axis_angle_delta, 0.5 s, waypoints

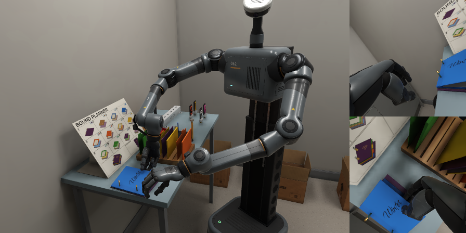R 655 -150 49, 71 32 -63, -53 -34 -77, 14, tips 17 32 123, 25 63 125, 6 62 124, -13 40 66. L 734 39 78, 42 -28 -86, -81 32 -50, 26, tips 17 -26 124, 25 -68 125, 6 -68 125, -14 -68 121. Base. Camera 1095 661 639, -58 -74 -35, -77 63 -5

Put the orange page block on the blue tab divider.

right position: -2.2 -0.8 4.4; rotation: -0.24 0.91 -0.33 18.6; gripper: 1.3; thumb: 0.0 0.0 0.0; index: 0.0 -0.1 0.0; middle: 0.0 0.0 0.0; ring: 0.0 0.0 0.0
left position: 0.0 0.0 0.0; gripper: 2.5; thumb: 0.0 0.0 0.0; index: 0.0 0.0 0.0; middle: 0.0 0.0 0.0; ring: 0.0 0.0 0.0
base: 0.0 0.0 0.0
